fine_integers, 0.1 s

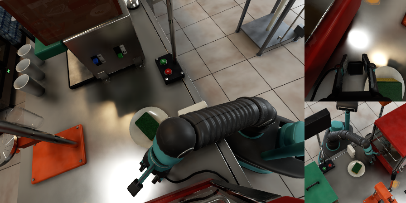R 433 501 1011, 25 44 -87, 96 -25 15, 39. Camera 334 451 1521, 35 -30 -89, -88 -43 -20
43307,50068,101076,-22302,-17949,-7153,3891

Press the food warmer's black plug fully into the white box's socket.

43086,49772,101150,-22430,-17934,-7220,2974
